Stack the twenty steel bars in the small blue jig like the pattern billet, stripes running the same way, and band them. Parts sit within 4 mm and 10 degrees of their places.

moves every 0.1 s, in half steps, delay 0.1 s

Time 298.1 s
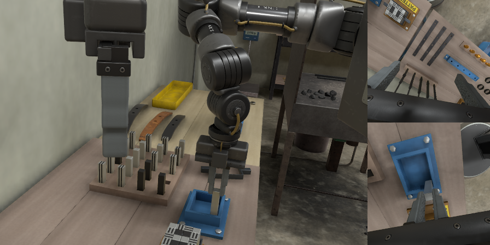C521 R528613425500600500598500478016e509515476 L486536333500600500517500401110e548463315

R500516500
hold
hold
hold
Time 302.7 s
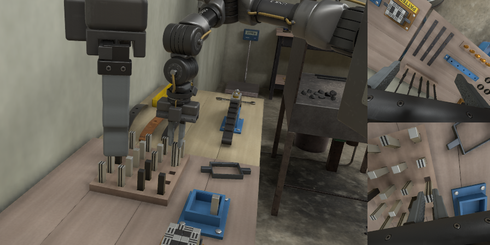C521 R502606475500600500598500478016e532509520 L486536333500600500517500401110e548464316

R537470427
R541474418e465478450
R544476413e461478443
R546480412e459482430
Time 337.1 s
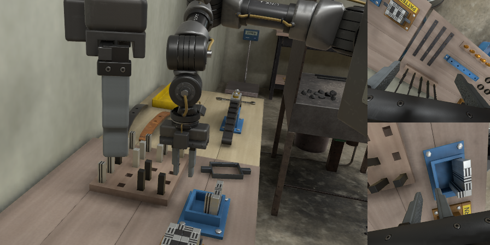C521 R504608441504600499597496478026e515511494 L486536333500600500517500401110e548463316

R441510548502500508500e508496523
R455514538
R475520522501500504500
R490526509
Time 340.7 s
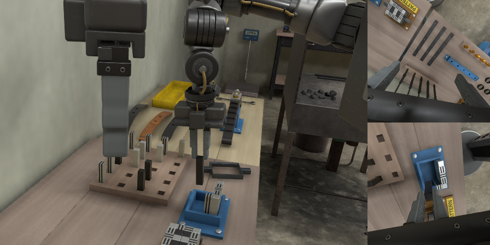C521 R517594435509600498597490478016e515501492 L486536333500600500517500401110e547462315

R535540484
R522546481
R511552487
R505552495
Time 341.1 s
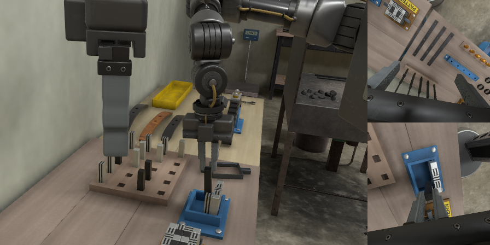C521 R522602432510599497597490478016e513507489 L486536333500600500517500401110e547462315

R502546499
R502538499e496524495
R500526500e497514497
R500516500
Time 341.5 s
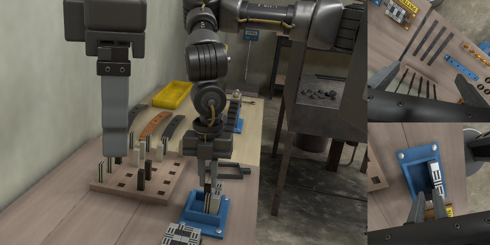C521 R523613431510599497597490478016e512516487 L486536333500600500517500401110e548463315

hold
hold
hold
R500500500500500500510
hold
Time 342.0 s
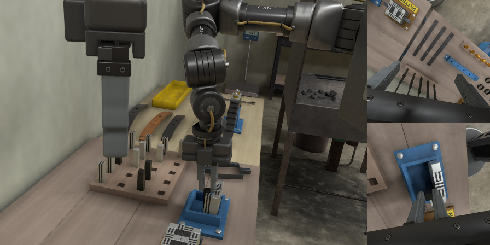C521 R523614432510599497597490478016e512516487 L486536333500600500517500401110e547463315

hold
hold
R502498499
R501490502
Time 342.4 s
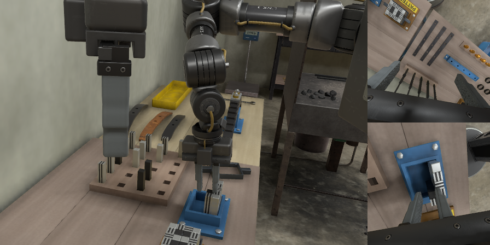C521 R523614431510599497597490478026e512516487 L486536333500600500517500401110e547463315

R501484502
R496480507
R492482517501500502500
R479486541
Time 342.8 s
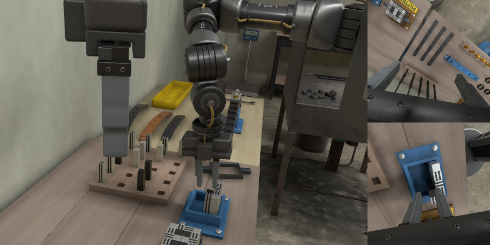C521 R522611432510599497597490478026e513515488 L486536333500600500517500401110e547463315

R467490566501500504500
R454492588501500504500
R447494600501500504500e539482580
R445496605501500504500
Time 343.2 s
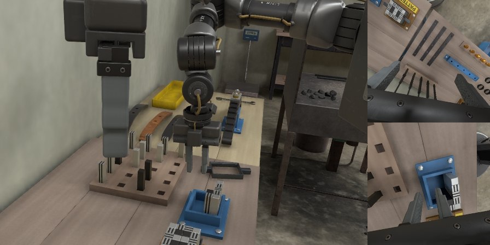C521 R515609447508600498597492478026e517512499 L486536333500600500517500401110e547463315

R446496603502500506500
R446500603502500506500
R446502603502500506500
R446506603502500506500
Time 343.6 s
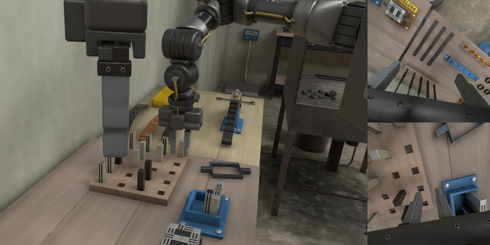C521 R503608468504600498597495478026e526510514 L486536333500600500517500401110e547462314

R447506600e528496532
R452508593504500505500
R458510579
R473514551501500504500
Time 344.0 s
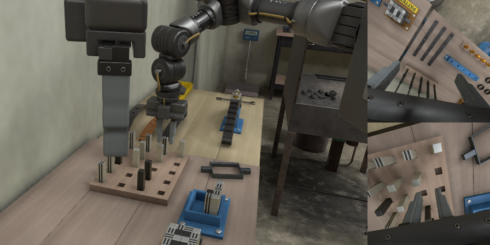C521 R493610488501600500598499478026e533510522 L486536333500600500517500401110e547462315

R485518527
R494522510
R498524501
R501516498
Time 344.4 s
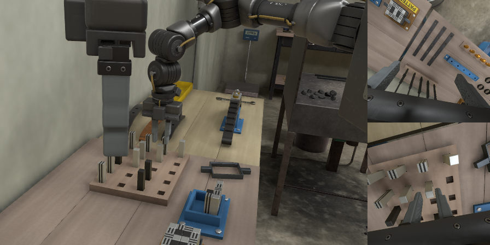C521 R490615494500600500598500478026e533513523 L486536333500600500517500401110e547462315

R501506498
hold
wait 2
R500500500501500502487
hold
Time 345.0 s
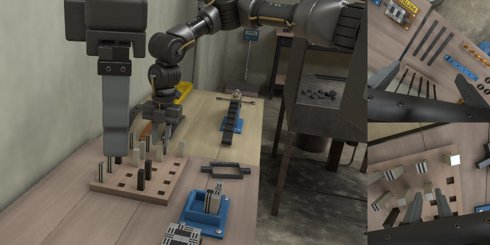C521 R490616494500600500598500478026e533514523 L486536333500600500517500401110e547462315

R500500500500500500500
hold
R500498500
R500490500500500500496
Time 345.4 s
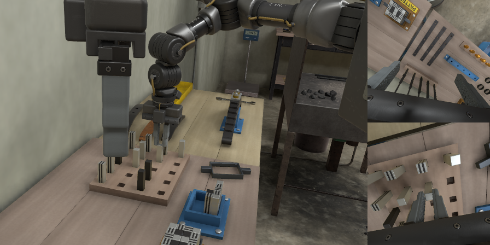C521 R490616494500600500598500478016e533514523 L486536333500600500517500401110e547462315

R500480500
R500464500
R501454498
R504454493
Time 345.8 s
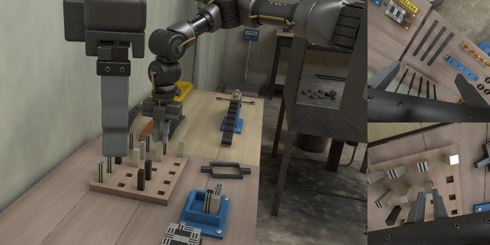C521 R490612494500600500598500478016e534512523 L486536333500600500517500401110e547462315

R510460485
R519466463499500496500
R529470440e486478481
R538472423500500494500
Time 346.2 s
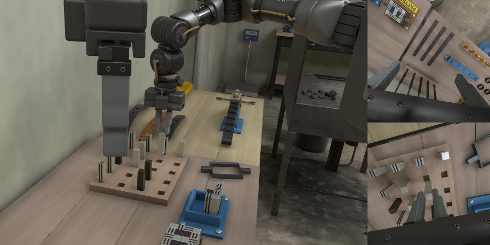C521 R492604490500600499598499478016e535508524 L486536333500600500517500401110e547462315

R544472413
R547476408498500494500
R547480410498500494500
R547484410498500494500
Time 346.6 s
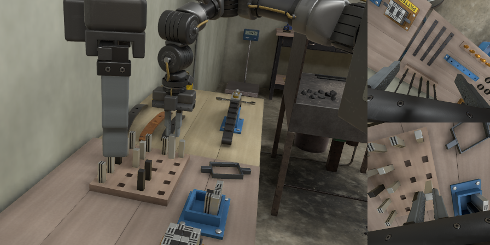C521 R502598471504600499597496478016e529504516 L486536333500600500517500401110e547463315

R547486408498500494500e465486450
R547488408496500495500e465486443
R545488410498500494500
R542490420498500494500
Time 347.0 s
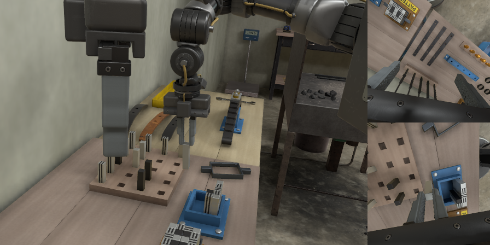C521 R510596454507600498597493478016e523502508 L486536333500600500517500401110e547463315

R535492432
R524496454497500497500
R514498475
R506498492499500498500
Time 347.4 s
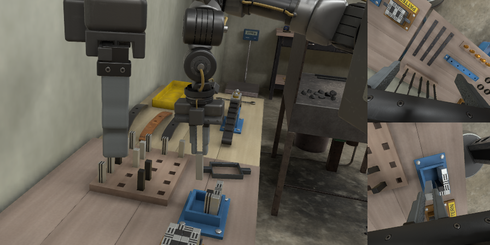C521 R517594440510599498597490478016e518502497 L486536333500600500517500401110e547463315

hold
hold
hold
R517512495
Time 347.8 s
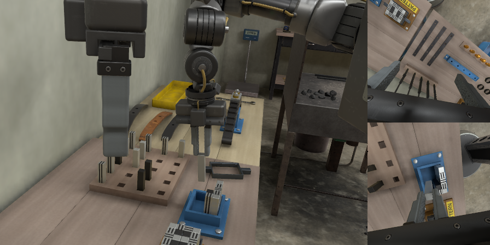C521 R518594439511599497597489478016e517502496 L486536333500600500517500401110e547463315

R533526491501500502500
R533540484
R522546483
R511552487e488534480
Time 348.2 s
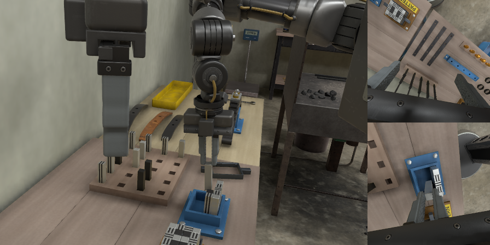C521 R523600437510599498597490478016e516506494 L486536333500600500517500401110e547463315

R503552495
R500546500
R502538499
R500526500
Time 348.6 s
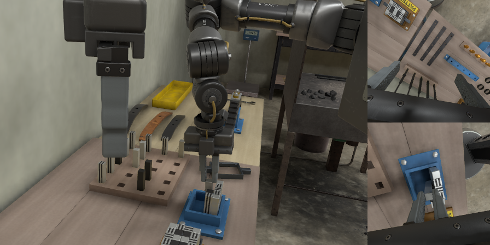C521 R524612436510599498597490478016e514515491 L486536333500600500517500401110e547463315

R500516500
hold
hold
hold
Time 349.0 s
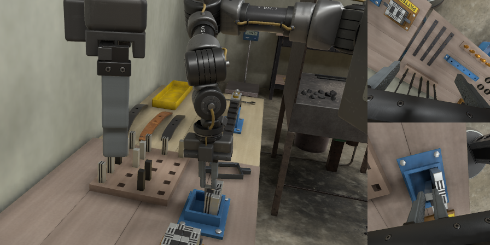C521 R524614436510599498597490478016e514517491 L486536333500600500517500401110e547463315

R502500499500500500510
hold
hold
hold
R500498500
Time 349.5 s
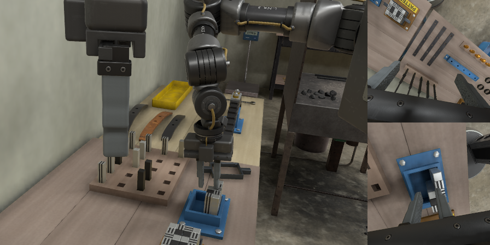C521 R524614436510599498597490478026e514517491 L486536333500600500517500401110e547463315

R500490500
R498482501
R493480504
R483480507501500502500
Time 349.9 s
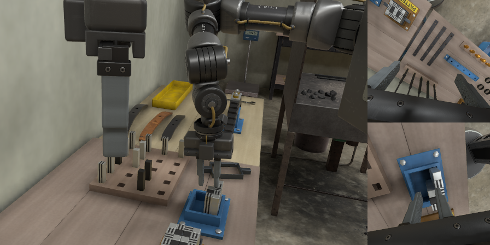C521 R524612436510599498597490478026e514515491 L486536333500600500517500401110e547463315

R457484516501500504500
R431488528501500504500
R408492536502500506500e508482523
R397496540502500508500e506484513
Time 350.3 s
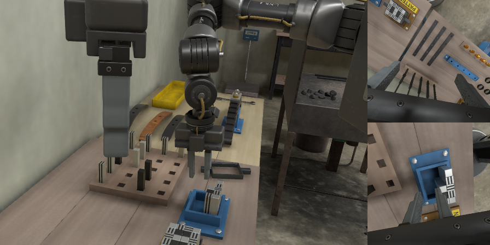C521 R515609439508600498597492478026e515512494 L486536333500600500517500401110e547463315

R391500541502500508500e503488503
R394504543502500508500
R403506538502500508500
R416512534
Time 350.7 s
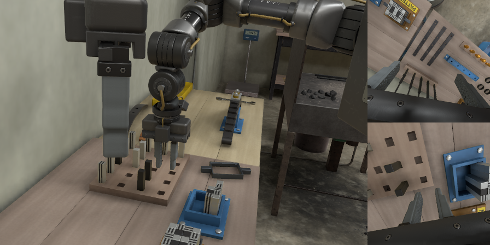C521 R494609447503600499598496478026e516510495 L486536333500600500517500401110e548463315

R444518522502500506500
R472522510
R490526503
R498526501
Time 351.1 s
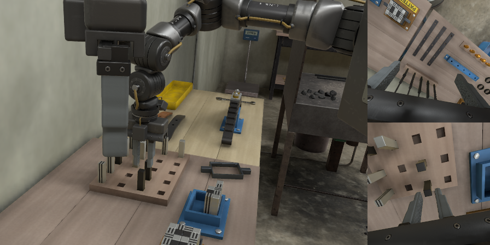C521 R481613452500600500598500478026e515513493 L486536333500600500517500401110e548463315

R502518499
hold
hold
hold
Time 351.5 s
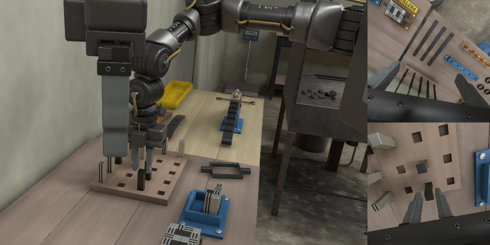C521 R481616452500600500598500478026e514515493 L486536333500600500517500401110e548463315

R500498500500500500487
hold
R500500500
hold
R500496500
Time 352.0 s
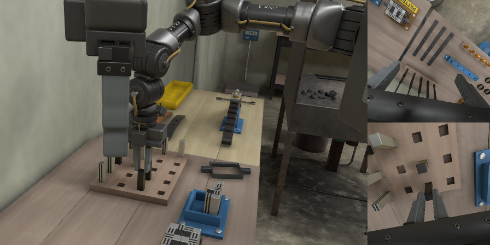C521 R481616452500600500598500478016e514515493 L486536333500600500517500401110e548463315

R500488500500500500496
R500472500
R501458498
R503450497
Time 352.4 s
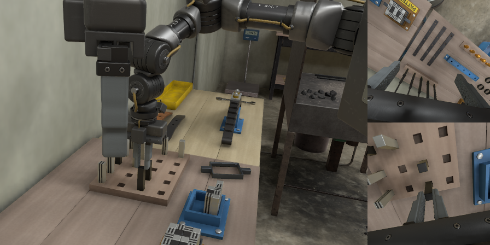C521 R481612453500600500598500478016e515514493 L486536333500600500517500401110e548463315

R510452497e504466507
R527456494499500498500e507466510
R551460488498500494500
R574466483498500492500
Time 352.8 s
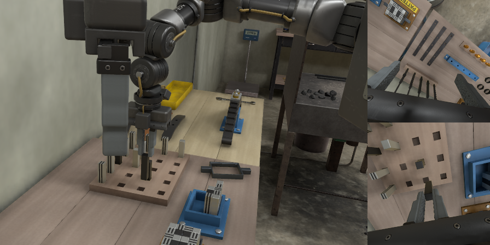C521 R484603451501600500598499478016e516507495 L486536333500600500517500401110e547462315

R586468480498500492500
R595474477498500492500
R597478477500500492500e507486509
R593482476500500492500e503488503
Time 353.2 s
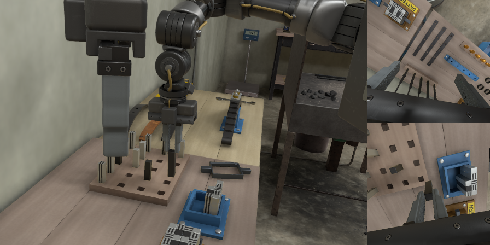C521 R502597447506600498597494478016e518504500 L486536333500600500517500401110e547463315

R581488479498500492500e502492501
R562492484498500494500
R539494491
R517496495499500496500
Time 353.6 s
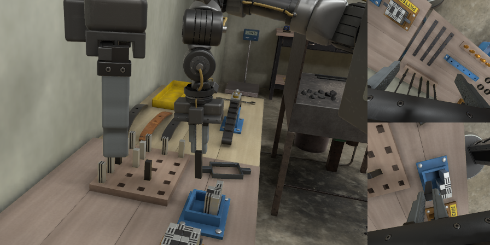C521 R517595444509600498597490478016e519502500 L486536333500600500517500401110e547463315

R506498498
hold
hold
hold
R517512495
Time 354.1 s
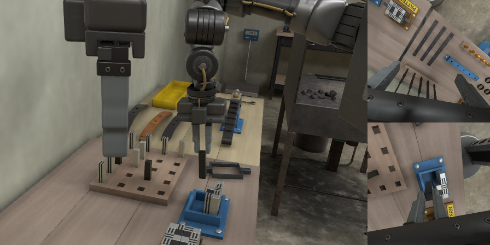C521 R519594443511599498597489478016e519502500 L486536333500600500517500401110e547463315

R532526489501500502500
R533538484
R522544481500500500500
R513552486
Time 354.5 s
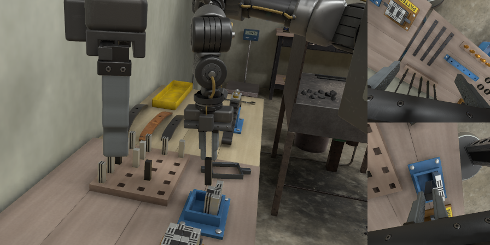C521 R523599441510599498597490478016e517505498 L486536333500600500517500401110e547463315

R505552495
R502546499
R500538500
R500528500
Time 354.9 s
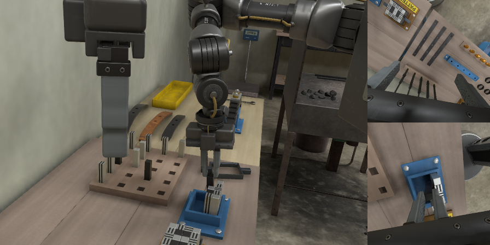C521 R525611440510599498597489478016e515515495 L486536333500600500517500401110e547463315

R500516500
R502506499
hold
hold
